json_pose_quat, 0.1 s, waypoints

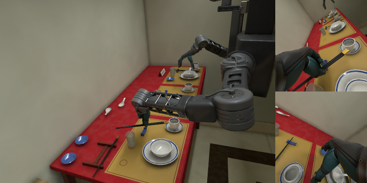R 470 -222 937, 0 0 -100, 100 0 0, 96, tips 15 -12 123, 21 106 124, 4 106 125, -13 107 122. L 375 463 870, 3 3 -100, -65 76 1, 7, tips 16 -35 125, 24 -59 125, 6 -57 125, -10 -43 56. Base. Camera -118 1066 1435, 59 -68 -44, -79 -61 -11
{"right": {"position": [0.470, -0.222, 0.937], "rotation": [0.000, -0.707, -0.707, 0.000], "gripper": 0.096, "thumb": [0.015, -0.012, 0.123], "index": [0.021, 0.106, 0.124], "middle": [0.004, 0.106, 0.125], "ring": [-0.013, 0.107, 0.122]}, "left": {"position": [0.375, 0.463, 0.870], "rotation": [0.019, -0.347, 0.938, 0.010], "gripper": 0.007, "thumb": [0.016, -0.035, 0.125], "index": [0.024, -0.059, 0.125], "middle": [0.006, -0.057, 0.125], "ring": [-0.010, -0.043, 0.056]}, "base": [0.000, 0.000, 0.000]}

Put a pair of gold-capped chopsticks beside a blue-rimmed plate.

{"right": {"position": [0.470, -0.222, 0.938]}, "left": {"position": [0.345, 0.423, 0.838], "rotation": [0.020, -0.229, 0.973, 0.008], "gripper": 0.000, "thumb": [0.016, -0.048, 0.121], "index": [0.023, -0.053, 0.123], "middle": [0.006, -0.050, 0.123], "ring": [-0.010, -0.042, 0.056]}, "base": [0.000, -0.001, -0.001]}
